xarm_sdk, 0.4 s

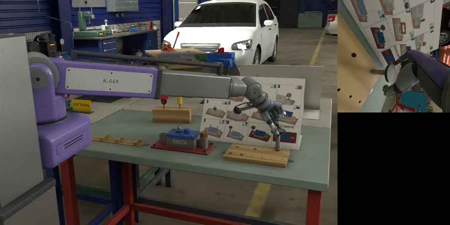R 628 -622 106, -2 -53 -85, 100 -4 0, 42, tips 15 6 122, 16 89 122, 6 36 87, -9 31 78, -18 32 70. Base. Camera -799 -708 563, 90 34 -27, 34 -94 -3
arm.set_servo_cartesian([628.5, -622.2, 106.1, -179.8, 31.8, 88.1])
arm.set_gripper_position(384)
arm.move_thumb(15.3, 5.8, 122.1)
arm.move_index(15.7, 89.3, 122.0)
arm.move_middle(5.9, 36.4, 86.9)
arm.move_ring(-9.0, 31.0, 78.4)
arm.move_little(-17.8, 31.9, 69.6)
base.move(0.0, 0.0, 0.0)

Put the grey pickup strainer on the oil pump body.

arm.set_servo_cartesian([628.4, -622.2, 102.6, -179.8, 31.8, 88.1])
arm.set_gripper_position(362)
arm.move_thumb(14.3, 4.8, 122.1)
arm.move_index(14.7, 79.3, 123.0)
arm.move_middle(6.3, 37.1, 87.7)
arm.move_ring(-9.0, 30.8, 77.6)
arm.move_little(-17.6, 32.2, 70.4)
base.move(-0.1, -0.2, 0.0)
